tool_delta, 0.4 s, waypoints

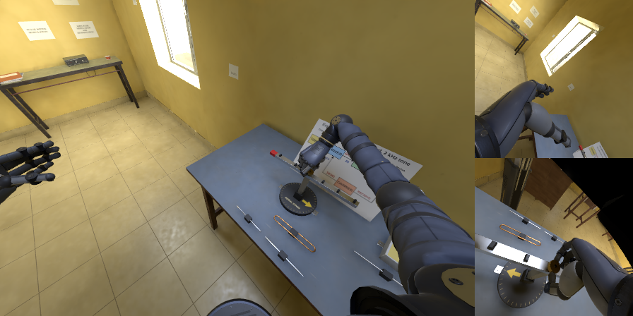R 293 559 460, -1 100 0, -84 -1 -54, 14, tips 17 26 106, 17 65 107, 7 44 73, -10 41 65, -21 39 59. L -394 264 251, 79 11 60, 61 -4 -79, 96, tips 15 12 123, 21 -106 124, 4 -106 125, -13 -107 122, -28 -104 102. Base. Head -12 45. Camera 754, 0 71 70, 100 0 0

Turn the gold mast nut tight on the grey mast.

R502498501501500582486t501507499i501494499m500500496r500500496l501501496 L501502500500500500500 B500500500
